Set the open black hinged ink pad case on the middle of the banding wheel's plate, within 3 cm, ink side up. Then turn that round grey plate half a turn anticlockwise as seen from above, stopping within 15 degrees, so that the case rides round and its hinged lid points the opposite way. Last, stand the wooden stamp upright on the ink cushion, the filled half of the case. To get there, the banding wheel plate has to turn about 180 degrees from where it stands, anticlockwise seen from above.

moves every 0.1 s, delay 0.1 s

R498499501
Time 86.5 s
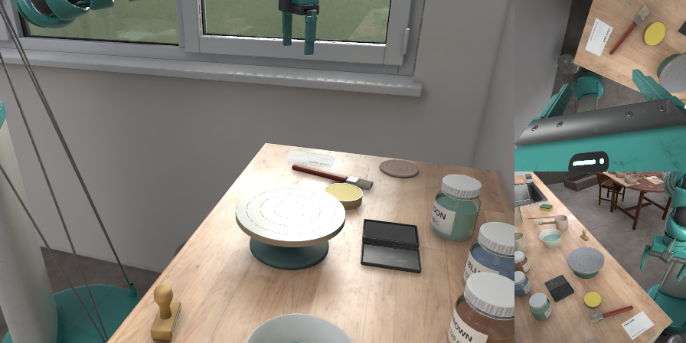C526 R524551520500600500535500406110e475493498

R498501501
R499506501e500506499
R499512501e501514500
R498518500e501521500
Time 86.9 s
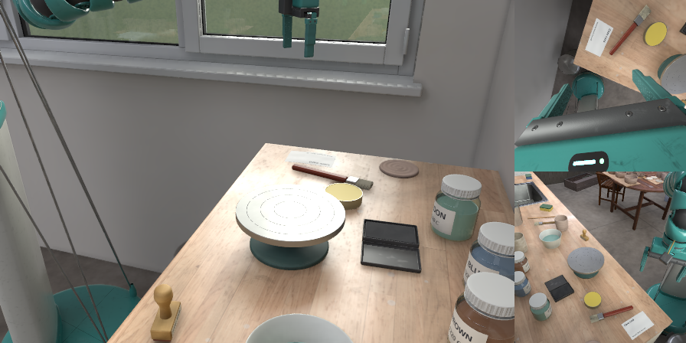C526 R524554520500600500535500406110e475496499

R498523500e501525499
R498524501e500523500
R498523501e500522500
R498521500e501522500
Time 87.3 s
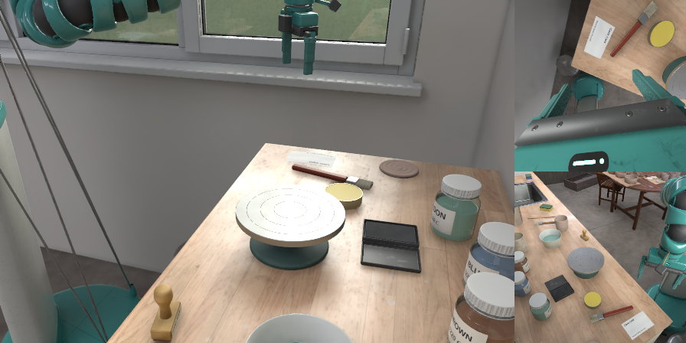C526 R524565520500600500535500406110e474506499

R499521501e501523500
R499522501e501523500
R498522501e501523500
R498521500e500523499
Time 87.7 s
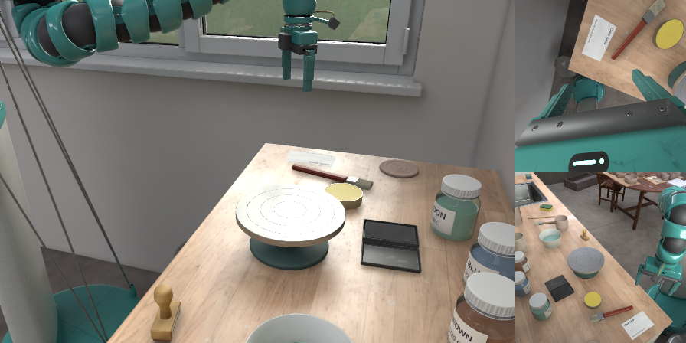C526 R524575520500600500535500406110e475516499

R498521500e500522499
R498521501e501523500
R499520501e501523500
R499516501e502520500
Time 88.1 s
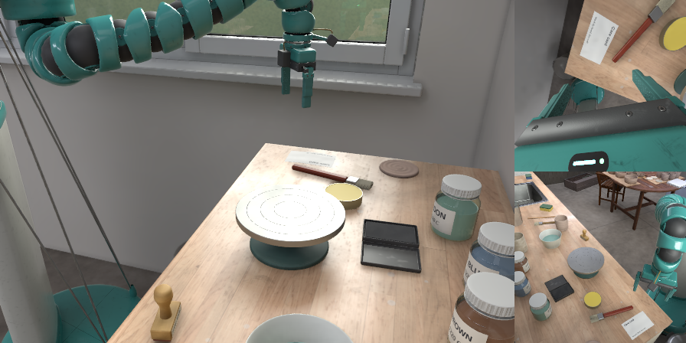C526 R524585520500600500535500406110e475526498

R499510501e500512500
Re500505499
hold
hold
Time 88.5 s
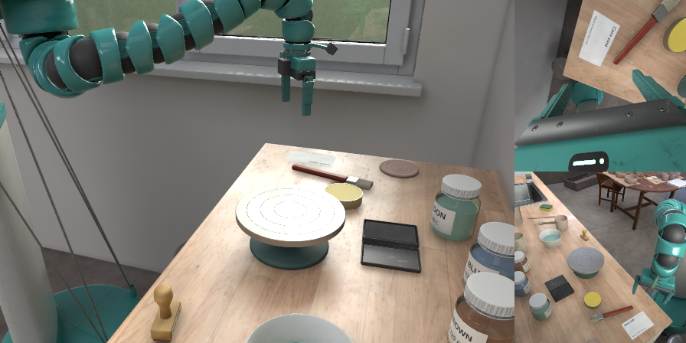C526 R524587520500600500535500406110e475529499

R498500500
hold
R499499499500500500483
R501499494500501499500
R504500487500503498500
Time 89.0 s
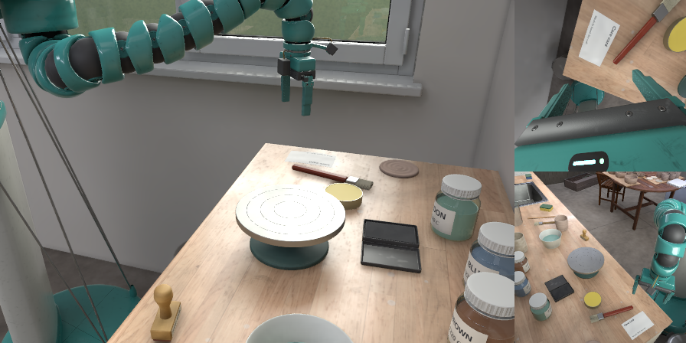C526 R525587520500600500535500406110e475529498

R508501475500505496500
R511501465500507495500
R514502455500508494500
R517503450500509493500
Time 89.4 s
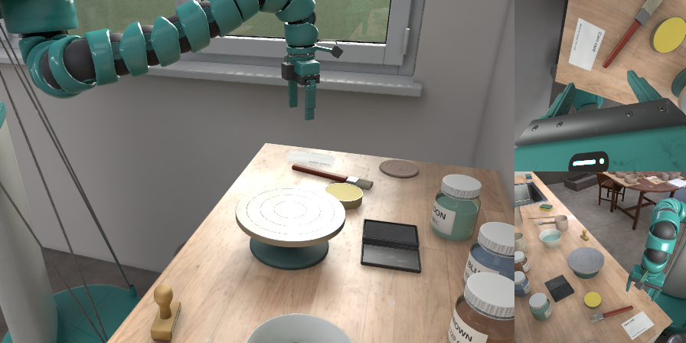C526 R529588507505600500527499404093e473530489

R519503448501510492500
R518503448501510492500
R518504448500510492500
R517505448500510492500
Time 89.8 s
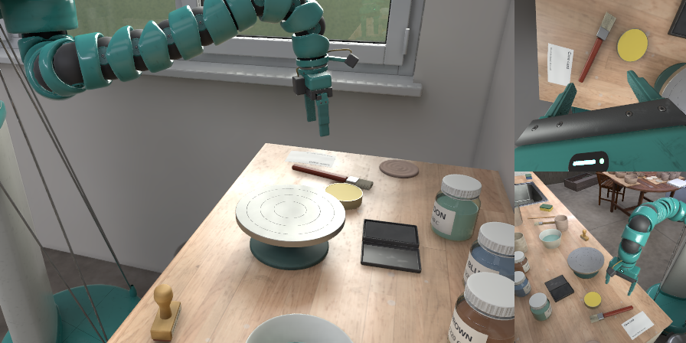C526 R537590484516599500512498401093e472532477

R518505447500510491500
R518506448500510492500
R519507448499511492500
R518508449499510492500
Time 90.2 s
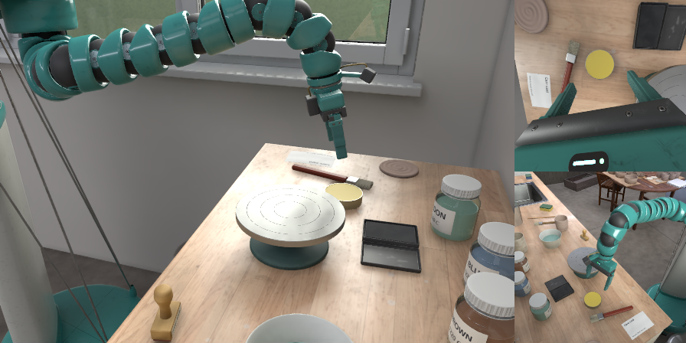C526 R545594461526597497497498400093e473533466

R517511449500510492500
R516514451500510492500
R514517459499509492500
R511519468499508493500
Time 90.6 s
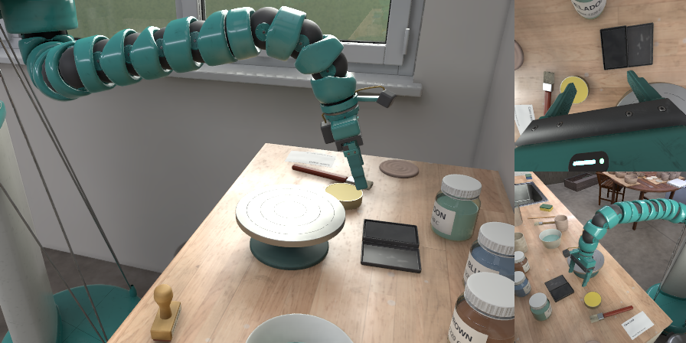C526 R552599439535593492482499402093e475537458

R506517482500506495500e504542491
R503511493
R500507497499502498500
hold
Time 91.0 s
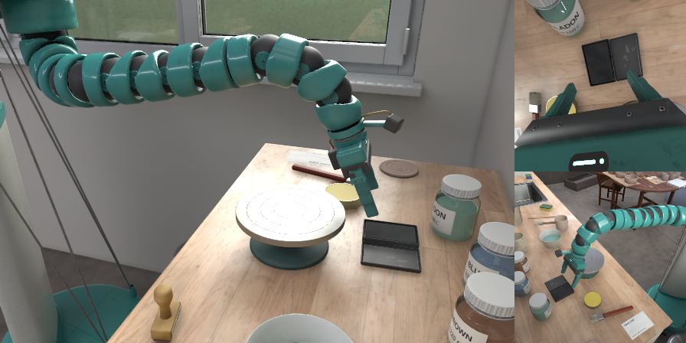C526 R555606432540591490475500403093e476548456

hold
hold
hold
R499499501
R497498501
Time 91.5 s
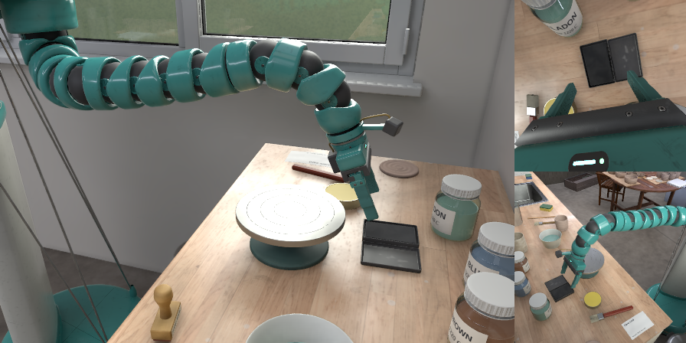C526 R555607432540591489475500403093e476548456

hold
R497498500
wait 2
R499501501
R500504501
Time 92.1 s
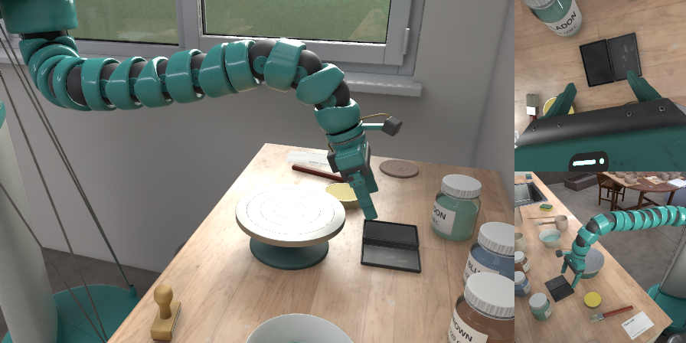C526 R555606432540591489475500403093e475549456

R502510500
R503515500
R504518499500500500500
R505520500
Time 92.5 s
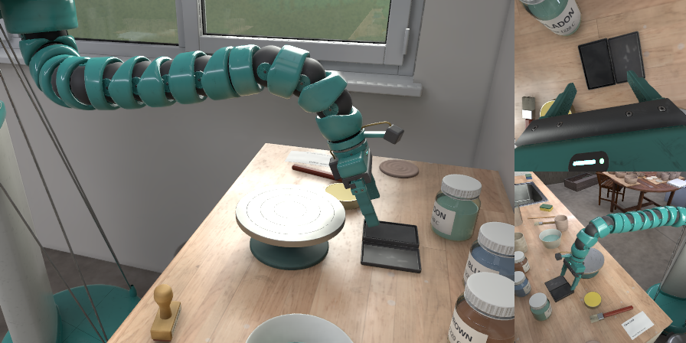C526 R556612432540591489475500403093e478551457

R504520499
R503517500500500500500
R502510500
R501505500
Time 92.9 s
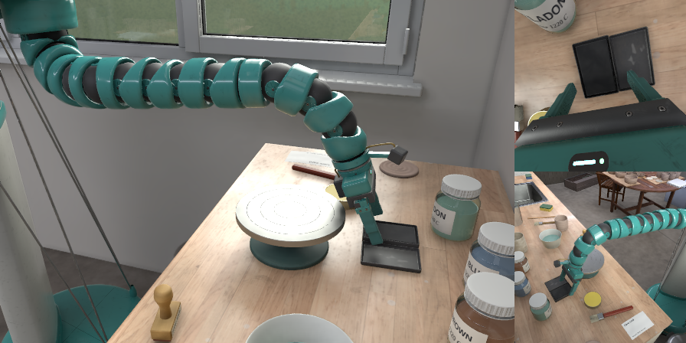C526 R559621431539591490475500403093e481555458

R499501500
hold
R497498501500500500460
R498498501500500500460
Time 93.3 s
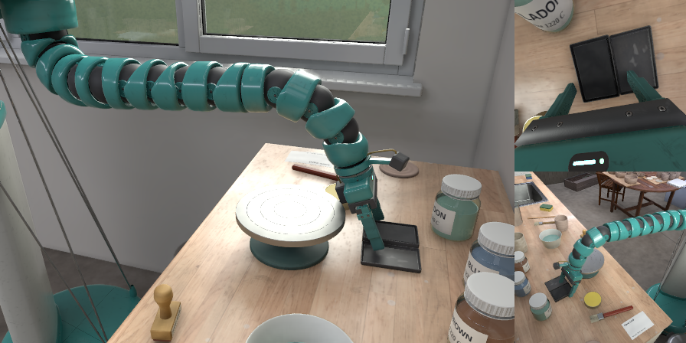C526 R559622431540591490475500403093e482556459

R498498501500500500460
R497498501500500500460
R497498502500500500460
R498498502499500500490
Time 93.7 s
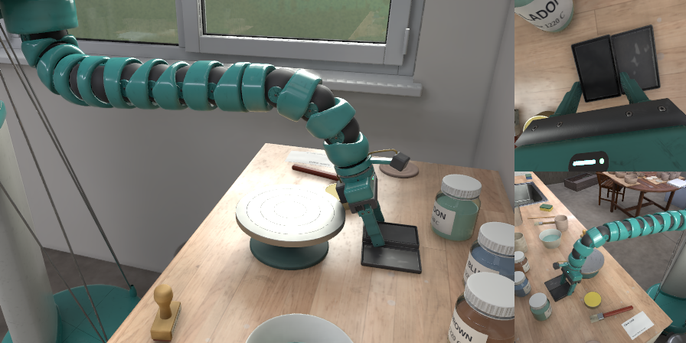C526 R559622431539591490475500403069e482555459

R498498501499500500490
R497498501500500500490
hold
hold
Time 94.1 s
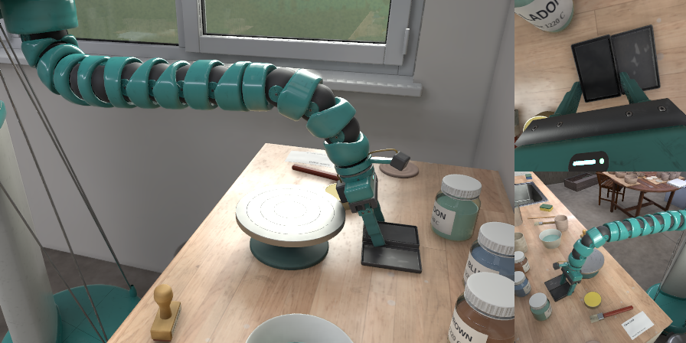C526 R559622431539592490475500403069e482555459

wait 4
R498498502
R497497503
hold
hold
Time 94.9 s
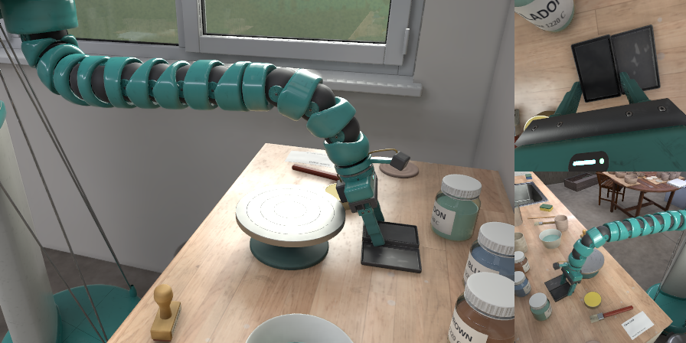C526 R559622432539592490475500403069e482555459

hold
R498496500
R499492500
R499486499
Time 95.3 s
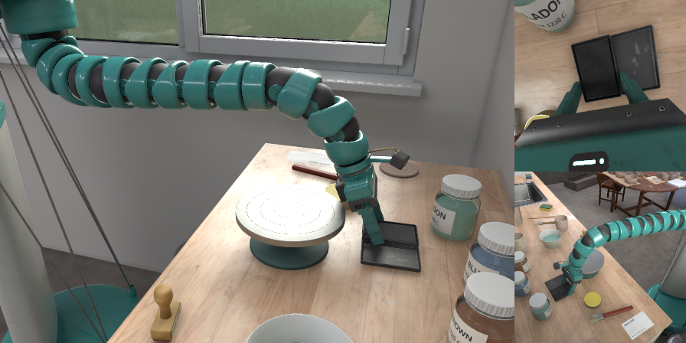C526 R559621431539592490475500403069e482554459

R499480499
R498475497
R497474498e504477506
R496473500e501480504
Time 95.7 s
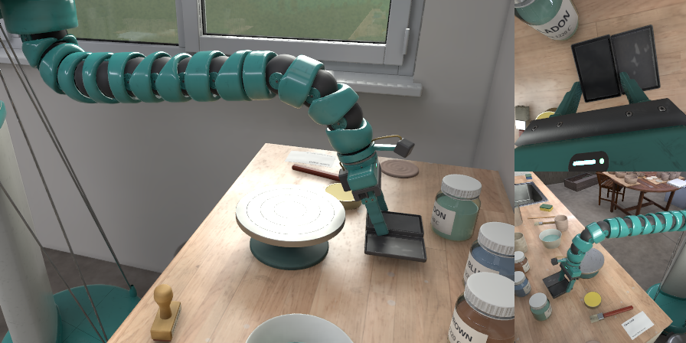C526 R560612430539591490475500403069e484546461

R494472500500502500500e499498501
R493472498500508500500e501508508
R492475497500515500500
R489476499500519500500
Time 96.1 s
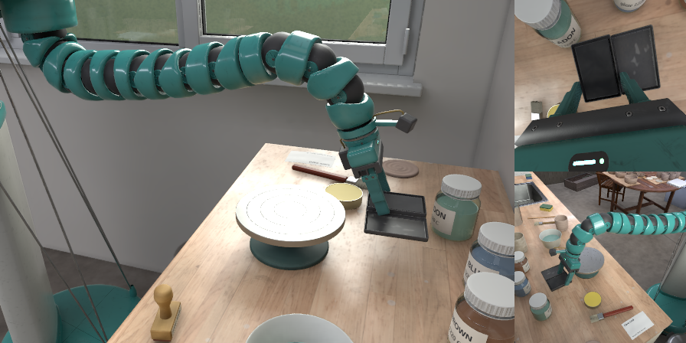C526 R558601429538591487467500405069e484547464

R486474498499520500500
R482478498500520500500
R480480500500520500500
R477483500500520500500
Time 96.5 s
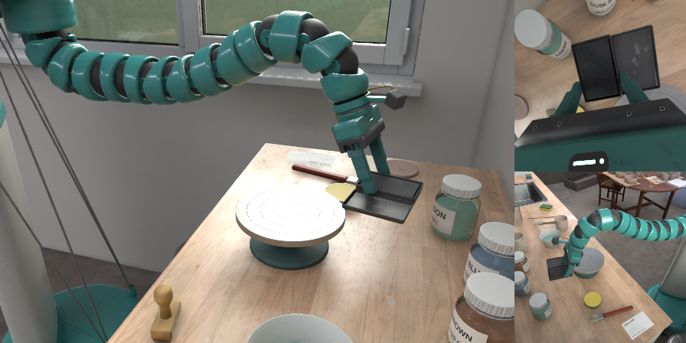C526 R552591428534591476442501419069e484549470

R475485501500520501500
R473489501500520501500
R472492501500520501500e499496520
R470498502500520501500e498496525
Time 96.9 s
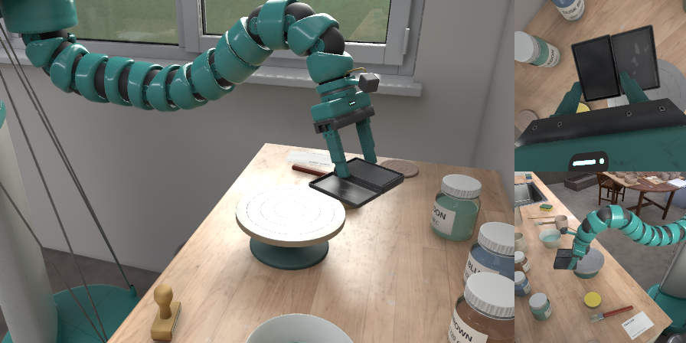C526 R542586428526591468421500439069e483550477

R469500503500520500500e495496525
R469505501500520501500e494498520
R471510502500520501500e495498521
R475514503499520501500e496497522
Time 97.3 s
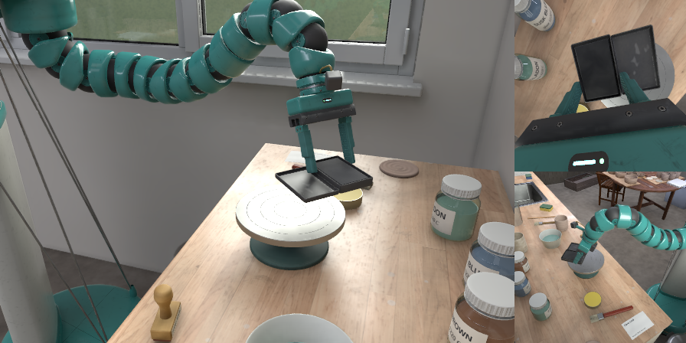C526 R530587429515591463407501464069e480549486

R478516503499520500500e497495520
R484518502500518500500e501496513
R488517502500515501500e504502506
R494513501499511500500e503507501
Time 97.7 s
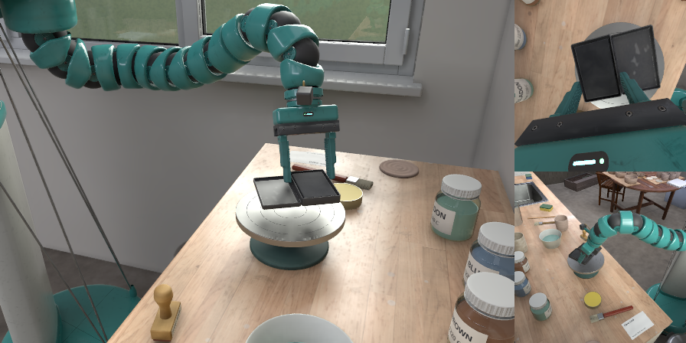C526 R522595430504592460400500491069e480548492

R497507500499507500500e504506499
R498503500e504503499
Re501499498
hold
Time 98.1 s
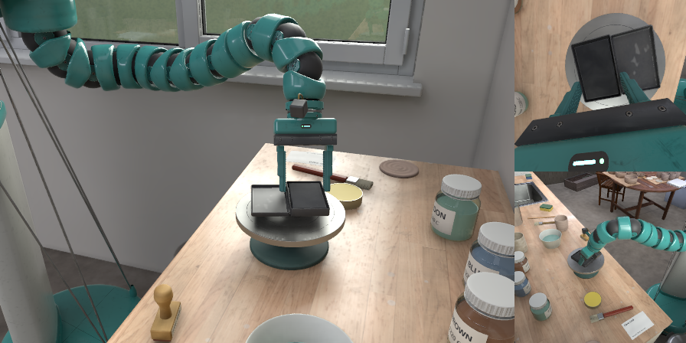C526 R522598430500591459400500499069e481550493

hold
R498499501
hold
R499499501
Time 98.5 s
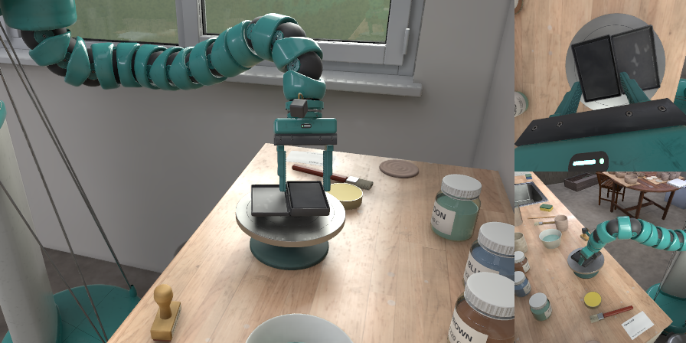C526 R522598430500591459400500499069e481550493

R500501501
R500503501e501494501
R500506501
R499506502
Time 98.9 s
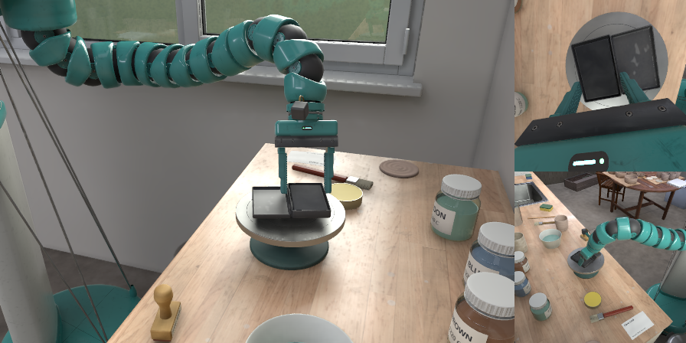C526 R522600430500591459400499499069e481548493

R500504501
R500502501500500499514
hold
hold
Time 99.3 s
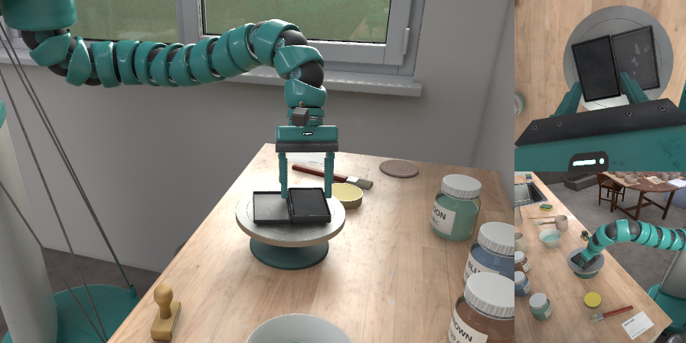C526 R522602430500591459400500499080e481549493

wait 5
R499499500
hold
R499499500
hold
hold
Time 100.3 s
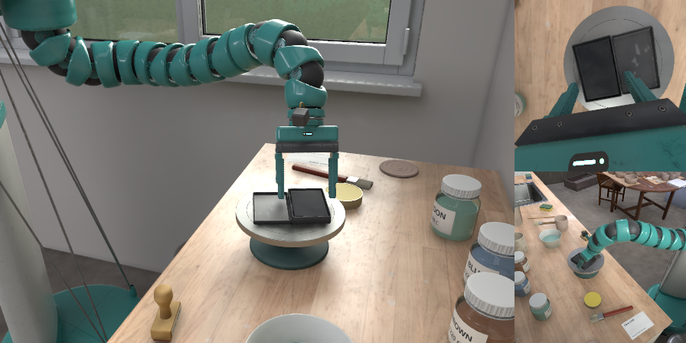C526 R523602430500591459400500499083e481549493

R498495500
R499490501
R499485501
R499482500500499500460
R499485500498493499460
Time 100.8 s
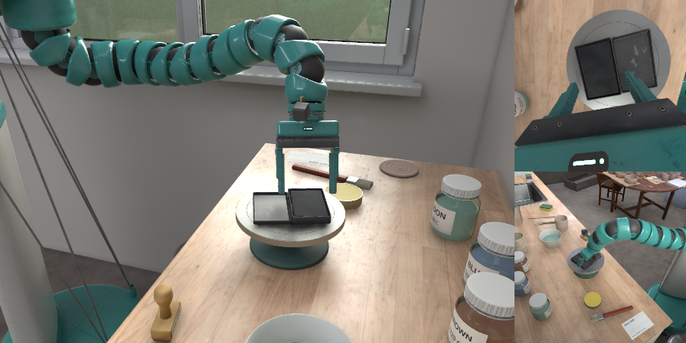C526 R523597430501591459400500499083e481547493

R500491501496486499460
R500495502495483499460
R500496501496484498460e486513502
R499496500496488498460e485524493
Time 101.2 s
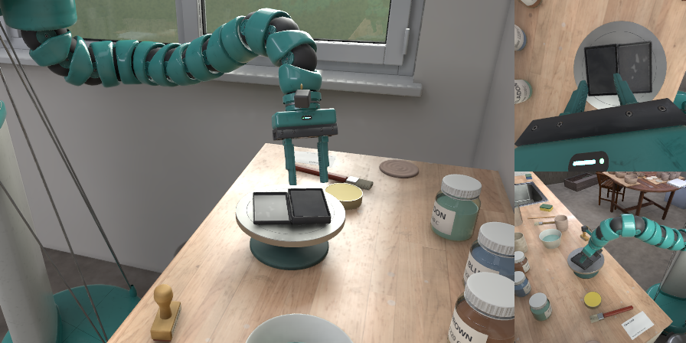C526 R524594430511589456402501479043e476550496

R499496502497490498465e485529484
R500498503498491499500e485528478
R499500504498490499500e485525473
R499501507497487499500e479526467
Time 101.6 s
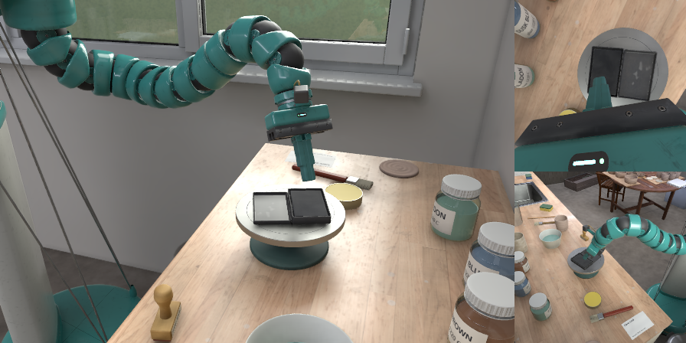C526 R524592431520586454407502464000e469561487

R499501510496484499500e474524464
R497503512496483499500e473520464
R497503513496483498500e475518466
R496504514497483498500e477515470
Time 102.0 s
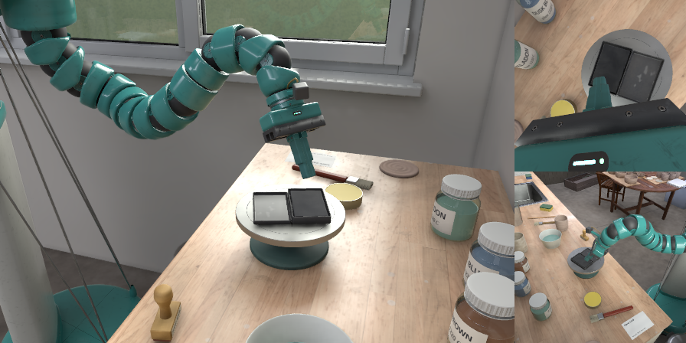C526 R524593435532583454418500443000e457570473

R496505514497483498500e481513475
R497504513497483498500e484515478
R498503512497482498500
R498503510497482498500
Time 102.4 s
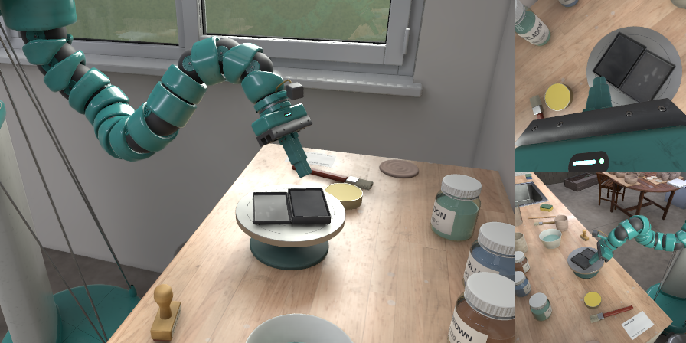C526 R523595442545579459435497424000e449576464

R498506507497484498500
R499511504498490498500
R499516501
R499515499
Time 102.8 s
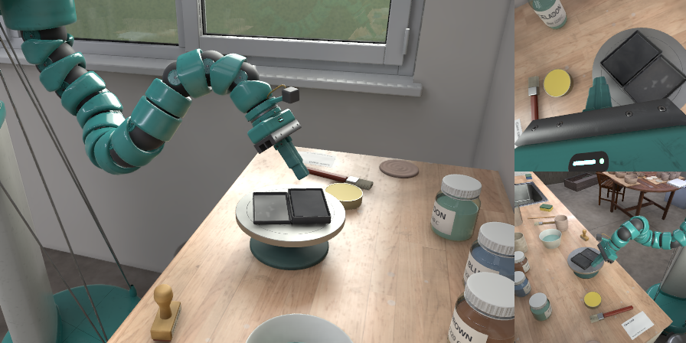C526 R523599444554576465451495413000e443582461

R498510499
hold
hold
hold
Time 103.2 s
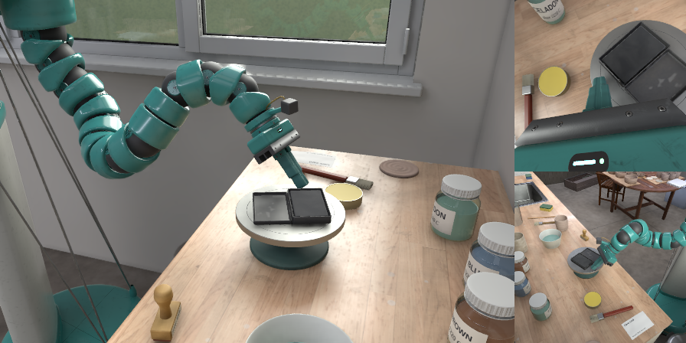C526 R523603444554576465450495413000e442583461

hold
R497501501
R495500502
R491500502
R486500503
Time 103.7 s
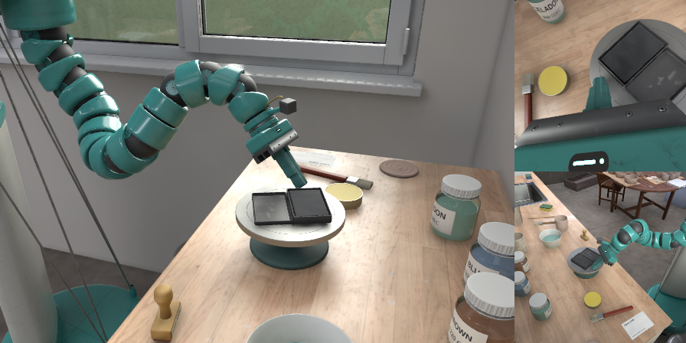C526 R522603444554576465450495413000e441584460

R480500503
R475499501
R472499498
R472499494
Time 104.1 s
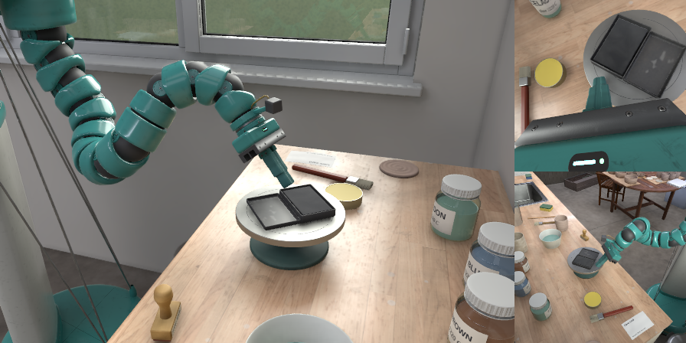C526 R513603445554576465450495413000e433585456

R472499489
R472499485
R474499481
R478499479
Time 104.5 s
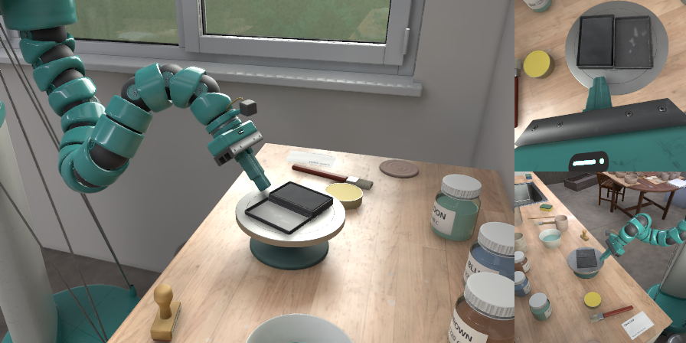C526 R501603440554576465450495413000e423586450

R482499476
R485500474
R489500472
R493500471
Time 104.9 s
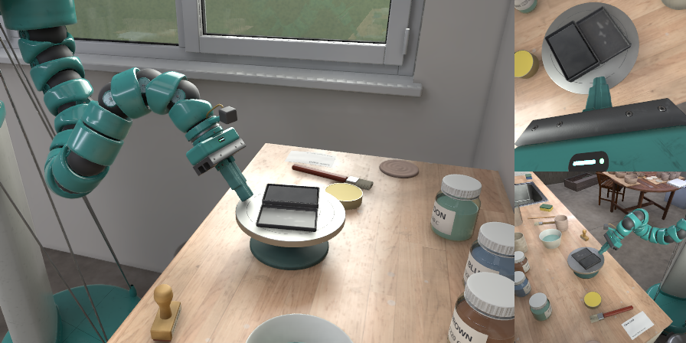C526 R494603429554576465450495413000e416586444

R498500470
R503500471
R507499473
R511499474
